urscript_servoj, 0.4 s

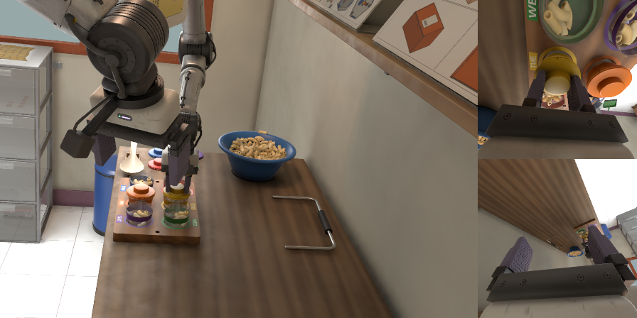R joints 46 113 -70 123 113 -60 -84, 255 -506 472, 2 31 -95, -100 7 0, 94. L joints -6 45 -74 115 6 -70 7, 91 189 88, 0 0 -100, -93 -36 0, 39. Torso joints 630. Base. Camera 503 -1142 775, -17 91 -39, 96 24 13
servoj([0.8033, 1.9802, -1.2211, 2.1451, 1.9682, -1.0508, -1.4592]) # right
rq_move(0) # right
servoj([-0.1036, 0.7777, -1.2871, 2.0032, 0.1053, -1.2292, 0.1266]) # left
rq_move(149) # left
set_torso([0.630])
set_base([0.000, 0.000, 0.0000])

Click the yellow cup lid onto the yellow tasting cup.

servoj([0.8042, 1.9820, -1.2197, 2.1432, 1.9701, -1.0539, -1.4619]) # right
servoj([-0.1028, 0.7474, -1.2878, 1.9220, 0.1023, -1.1760, 0.1195]) # left
rq_move(151) # left
set_base([0.000, 0.000, -0.0003])
